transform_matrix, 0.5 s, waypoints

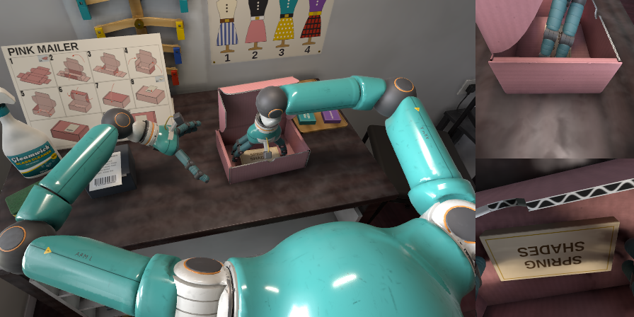R 485 18 23, 22 -1 -97, 9 100 2, 126, tips 0 -77 144, 12 75 146, -12 75 145. L 482 180 69, 0 -81 -58, -100 0 1, 126, tips 0 101 127, 12 -101 129, -12 -101 130. Base. Camera -67 216 662, 64 -15 -75, -22 -98 1
right matrix: -0.970 0.093 0.223 0.485 0.094 0.996 -0.006 0.018 -0.223 0.015 -0.975 0.023; gripper: 0.126; thumb: 0.000 -0.077 0.144; index: 0.012 0.075 0.146; middle: -0.012 0.075 0.145
left matrix: 0.005 -1.000 -0.004 0.482 -0.585 0.001 -0.811 0.180 0.811 0.006 -0.585 0.069; gripper: 0.126; thumb: 0.000 0.101 0.127; index: 0.012 -0.101 0.129; middle: -0.012 -0.101 0.130
base: 0.000 0.000 0.000

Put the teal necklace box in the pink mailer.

right matrix: -0.970 0.093 0.223 0.478 0.094 0.996 -0.006 0.017 -0.223 0.015 -0.975 0.060; gripper: 0.115; thumb: 0.000 -0.063 0.146; index: 0.012 0.065 0.147; middle: -0.012 0.063 0.147
left index: 0.012 -0.101 0.130
